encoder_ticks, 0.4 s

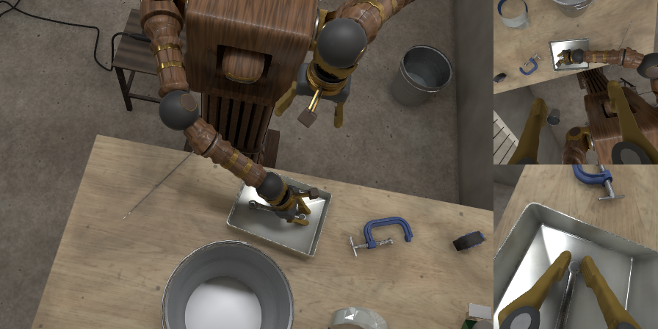R joints 90 -17 58 64 -60 -24 -22, 440 255 23, 4 61 -79, 100 -6 0, 17. L joints 166 10 33 71 -16 -101 28, 404 150 524, 0 0 -100, 0 -100 0, 100. Torso joints 477. Camera 853 29 1253, -40 3 -92, -16 98 10
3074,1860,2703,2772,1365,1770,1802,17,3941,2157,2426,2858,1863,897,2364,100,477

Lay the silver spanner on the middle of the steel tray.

3069,1859,2702,2767,1365,1772,1797,36,3940,2157,2426,2858,1863,897,2364,100,477
